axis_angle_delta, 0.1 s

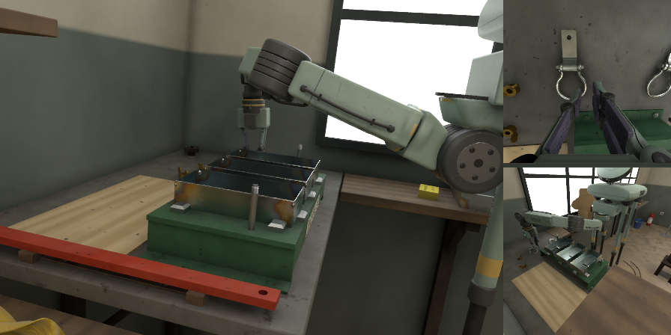R 687 -308 56, -10 -1 -99, -99 -5 10, 19. Base. Camera 405 762 289, 25 -94 -23, -96 -28 9

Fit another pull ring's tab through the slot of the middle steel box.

position: 0.0 0.0 -2.7; rotation: -0.12 -0.24 -0.96 0.4
base: 0.0 0.0 0.0
